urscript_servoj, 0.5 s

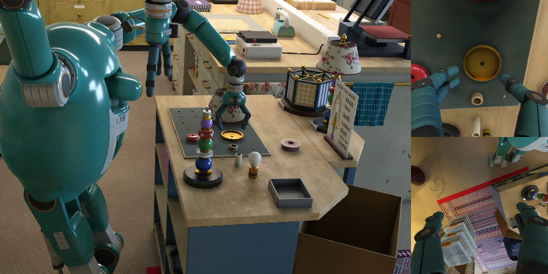R joints 14 147 13 103 -31 91 112, 308 -315 1248, 0 0 -100, 0 100 0, 126, tips 0 -75 146, 12 74 147, -12 74 147. L joints 92 75 -117 86 -72 51 30, 462 435 825, 0 0 -100, 98 19 0, 73, tips 0 45 145, 12 -45 147, -12 -45 146. Torso joints 483. Base. Camera 531 -1464 1651, -8 90 -42, 99 12 6
servoj([0.2411, 2.5670, 0.2256, 1.8044, -0.5360, 1.5798, 1.9554]) # right
rq_move(0) # right
set_thumb([0.000, -0.075, 0.146]) # right
set_index([0.012, 0.074, 0.147]) # right
set_middle([-0.012, 0.074, 0.147]) # right
servoj([1.6138, 1.3160, -2.0492, 1.4928, -1.2487, 0.8857, 0.5284]) # left
rq_move(107) # left
set_thumb([0.000, 0.045, 0.145]) # left
set_index([0.012, -0.045, 0.147]) # left
set_middle([-0.012, -0.045, 0.146]) # left
set_torso([0.483])
set_base([0.000, 0.000, 0.0000])

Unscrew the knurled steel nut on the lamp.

servoj([0.2432, 2.5670, 0.2254, 1.8050, -0.5360, 1.5802, 1.9561]) # right
servoj([1.7711, 1.3726, -1.9914, 1.7464, -1.3486, 1.0283, -0.1684]) # left
rq_move(167) # left
set_thumb([0.000, 0.030, 0.145]) # left
set_index([0.012, -0.030, 0.147]) # left
set_middle([-0.012, -0.029, 0.147]) # left
